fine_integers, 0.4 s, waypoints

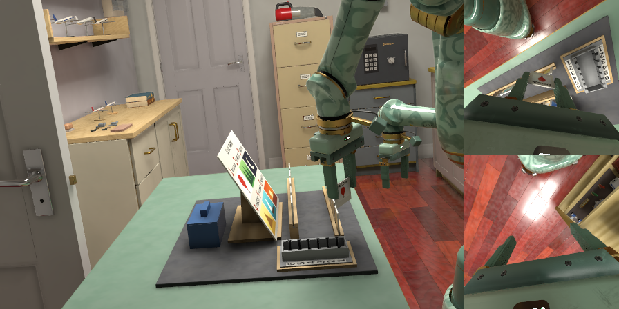R 383 -148 769, 0 0 -100, 0 100 0, 110. L 160 469 951, 5 -13 -99, 5 99 -13, 49. Base. Camera -423 1314 1271, 71 -67 -22, -70 -70 -11
38288,-14807,76923,4,-31411,-5,11000,16001,46864,95129,752,30775,-2061,4859,0,0,0

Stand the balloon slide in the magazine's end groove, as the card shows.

38300,-14805,76913,3,-31414,-1,11000,11836,53996,93740,-9331,29223,-2225,4585,-7,4,0
